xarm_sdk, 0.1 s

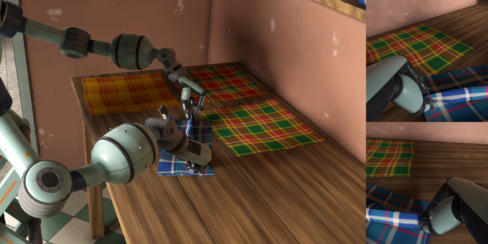R 596 -273 25, 10 45 -89, 94 -33 -6, 0, tips 16 37 125, 16 53 126, 6 44 66, -10 42 59. L 693 3 28, -21 -42 -88, -94 32 7, 0, tips 15 -37 124, 17 -52 125, 7 -45 66, -10 -42 59. Camera 178 -1260 742, 31 82 -48, 94 -34 4
right.set_servo_cartesian([595.9, -273.1, 24.9, -175.9, -27.0, 68.9])
right.set_gripper_position(0)
right.move_thumb(16.4, 37.3, 124.5)
right.move_index(16.3, 53.3, 125.6)
right.move_middle(6.1, 43.9, 65.6)
right.move_ring(-10.2, 42.2, 58.9)
left.set_servo_cartesian([693.4, 3.3, 28.2, 175.3, -27.6, -106.5])
left.set_gripper_position(0)
left.move_thumb(15.5, -37.4, 124.0)
left.move_index(16.6, -52.2, 125.3)
left.move_middle(6.5, -44.6, 65.7)
left.move_ring(-9.7, -42.2, 58.9)

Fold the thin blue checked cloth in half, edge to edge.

right.set_servo_cartesian([596.1, -273.6, 22.5, -176.1, -27.0, 68.8])
right.move_thumb(15.7, 42.9, 122.9)
right.move_index(17.1, 46.6, 123.2)
right.move_middle(6.0, 43.9, 65.7)
right.move_ring(-10.2, 42.2, 59.0)
left.set_servo_cartesian([694.8, 3.1, 25.9, 175.5, -27.6, -106.5])
left.move_thumb(15.2, -43.0, 122.2)
left.move_index(17.0, -46.8, 123.8)
left.move_middle(6.5, -44.6, 65.1)
left.move_ring(-9.7, -42.1, 59.0)
